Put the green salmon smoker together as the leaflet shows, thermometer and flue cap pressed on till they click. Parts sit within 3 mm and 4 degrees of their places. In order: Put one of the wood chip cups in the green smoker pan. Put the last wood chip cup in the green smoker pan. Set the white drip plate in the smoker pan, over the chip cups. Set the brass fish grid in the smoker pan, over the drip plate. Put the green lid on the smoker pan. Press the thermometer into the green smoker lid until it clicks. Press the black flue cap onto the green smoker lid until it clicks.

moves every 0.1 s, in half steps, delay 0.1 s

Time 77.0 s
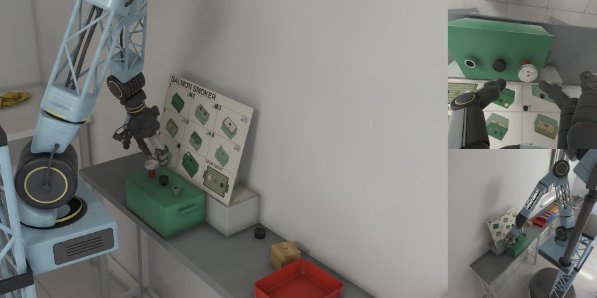C525 R451679637522594525433496574070t500453676i530616663m500546679r470616664e446524548

R573490441493478498500t500488500m500512500e466484453
R576496438492476496500t500488500m500512500e478488459
R578500434492476496500t500491500m500510500e486492463
R576502431492476496500r500502498e494496467
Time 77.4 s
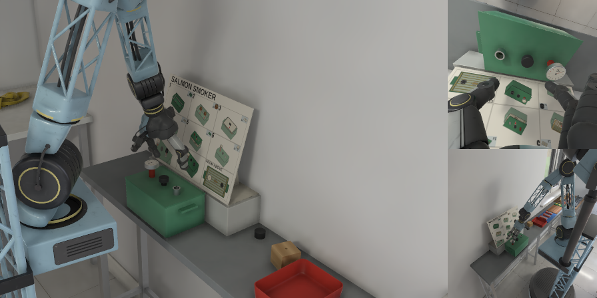C525 R465677626520595524422500563098t500439676i530625657m500560678r470623658e440520538

R576504428489476496500e499498466
R573508425489474496500m500501500e502500470
R572512423491474495500e511504466
R572518423492472493500e532510457
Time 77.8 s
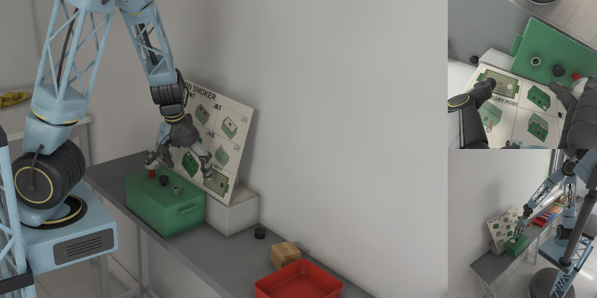C525 R480678612518596522413505549108t500434676i530624657m500565678r470623659e440520531

R578528421494468492500e557520446
R584540429495464494500e577532443
R588548447496462495500
R587556462498462497500
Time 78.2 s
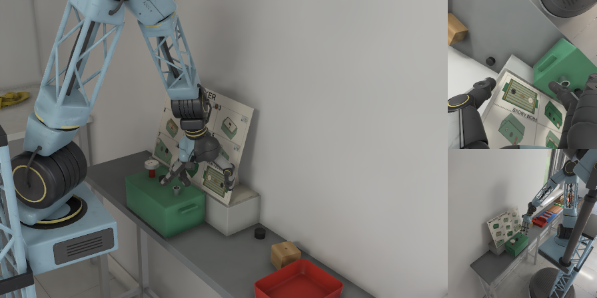C525 R495683597517596522405510528109t500433676i530624657m500565678r470623659e451524520

R587566475502462499500e611568454
R582574482504464502500e607574465
R572574495504466505500e602580471
R561572503505470506500e598588469
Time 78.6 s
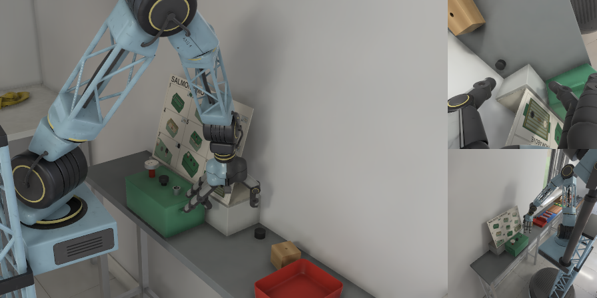C525 R512696591510596527401510502109t500433676i530624657m500565678r470623659e474538509

R550568512506474508500e590588473
R542564518507478509500e581586480
R533556523506482508500e568580483
R519534515504490505500e541552488
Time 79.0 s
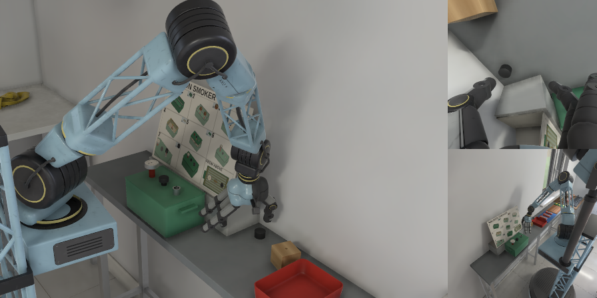C525 R522710593499595531402504483109t500433676i530624657m500565678r470623659e492557502

Re514518495
hold
hold
R503502500500500500500
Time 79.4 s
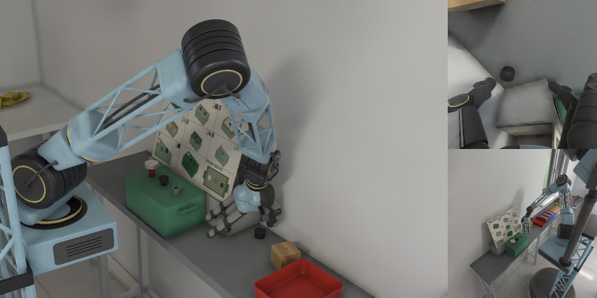C525 R525714595495594533402503478109t500433676i530624657m500565678r470623659e498563500

R505516504501498502500
R508530507502496503500
R505536506
R501530502
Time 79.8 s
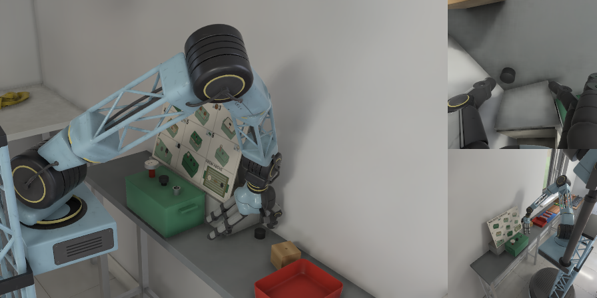C525 R526717595494594533403502477109t500433676i530624657m500565678r470623659e500567500

R498516501
hold
hold
Rt500502500m500498500r500502498
